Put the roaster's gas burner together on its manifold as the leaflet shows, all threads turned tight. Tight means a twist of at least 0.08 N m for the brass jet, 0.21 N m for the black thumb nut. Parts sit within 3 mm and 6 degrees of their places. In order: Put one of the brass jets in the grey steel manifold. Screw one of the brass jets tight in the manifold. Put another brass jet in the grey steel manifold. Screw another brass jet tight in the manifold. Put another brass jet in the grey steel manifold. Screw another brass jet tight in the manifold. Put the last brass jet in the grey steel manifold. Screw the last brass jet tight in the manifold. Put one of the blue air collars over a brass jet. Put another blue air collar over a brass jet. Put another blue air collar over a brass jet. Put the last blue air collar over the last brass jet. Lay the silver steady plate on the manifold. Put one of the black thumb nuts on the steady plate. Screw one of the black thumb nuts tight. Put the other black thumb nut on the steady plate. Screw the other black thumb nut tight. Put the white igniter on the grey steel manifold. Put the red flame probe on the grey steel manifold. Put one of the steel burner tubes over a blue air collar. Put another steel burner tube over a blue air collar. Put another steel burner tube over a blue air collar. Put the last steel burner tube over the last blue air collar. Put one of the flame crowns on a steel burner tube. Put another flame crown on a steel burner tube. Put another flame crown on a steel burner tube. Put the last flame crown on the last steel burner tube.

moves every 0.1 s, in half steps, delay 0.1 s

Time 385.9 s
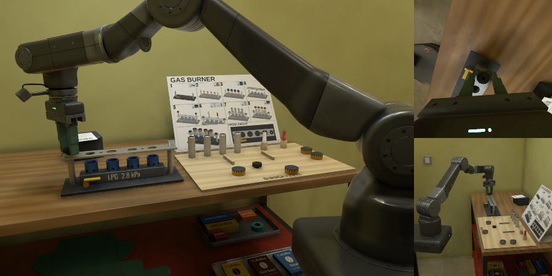C514 R412560443500600500418500557039e490477400

R501498498500400500500
R501498498500400500500
R503498499500400500500
R503498499500400500500
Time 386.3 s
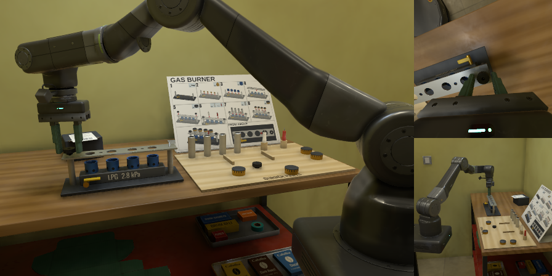C514 R411560443500600500401500484039e490477400

R503498499500400500500
R501498498500406500500
R501498498500442500500
R503498499500480500500
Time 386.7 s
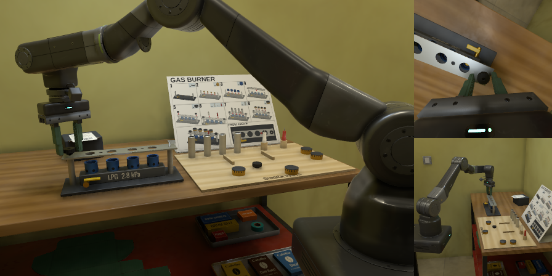C514 R412560443500600500438501421039e490477400

R503498499
R503498499499500502479
hold
hold
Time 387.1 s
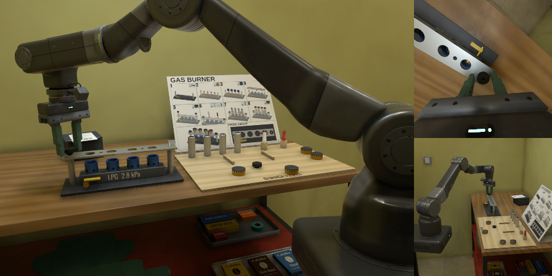C514 R412560443500600500446500416039e490477400

hold
hold
hold
hold
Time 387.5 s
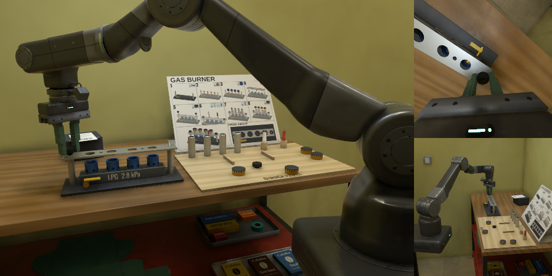C514 R411560443500600500446500416027e491477400

hold
R503498499503544499500
R503498499502586501500
R503498499500598500500
R503498499500600500500
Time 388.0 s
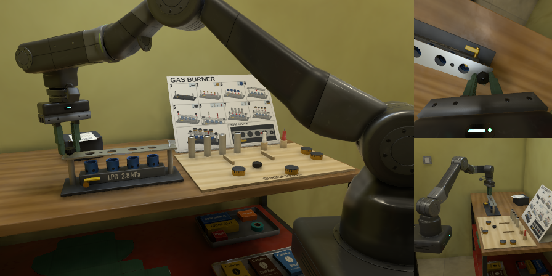C514 R411560443500600500422500438027e491476400

R503498499500602500500
R503498499500600500500
R504498500500600500500
R504498500500600500500
